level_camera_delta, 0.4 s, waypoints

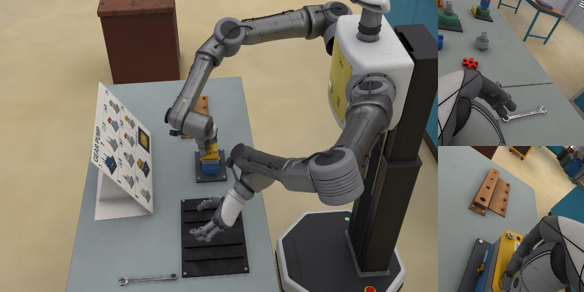R -85 1167 1293, 1 100 0, 18 0 98, 0, tips 18 40 124, 19 62 124, 7 48 68, -11 47 60. L -96 1121 949, -78 59 23, 13 -21 97, 68, tips 12 -9 134, 26 -93 135, 7 -93 135, -11 -44 71. Base. Camera 1279, -2 66 75, 100 3 0

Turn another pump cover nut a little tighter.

R498504500500501500501t500499500i500501500m500499501r500499500 L500500500500500500501t500500500i500500500m500499500r500500499 B500500500
